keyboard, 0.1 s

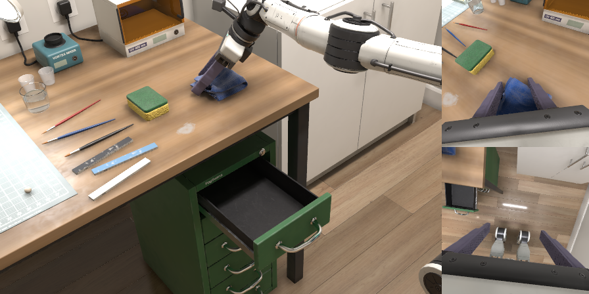R 406 460 1143, 0 100 0, 79 0 61, 128. L -100 701 1151, -62 78 14, 21 0 98, 64. Camera 1478, -4 62 78, 100 7 0

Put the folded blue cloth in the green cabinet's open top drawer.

L> x10
